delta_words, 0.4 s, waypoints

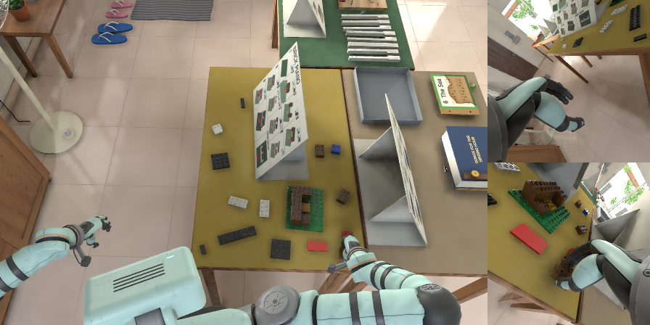R 322 1203 392, 0 100 0, 14 0 99, 27, tips 13 19 104, 17 58 105, 3 60 105. L -419 1097 406, 0 100 0, -38 0 -92, 39, tips 12 -13 104, 18 -65 105, 3 -65 105. Base. Camera 2014, 0 86 52, 100 0 0

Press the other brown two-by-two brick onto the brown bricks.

R left 24 up 34 away 26 close 15t501511497i500492498m500497499 L right 0 open 1t500500500i500499500m500499500
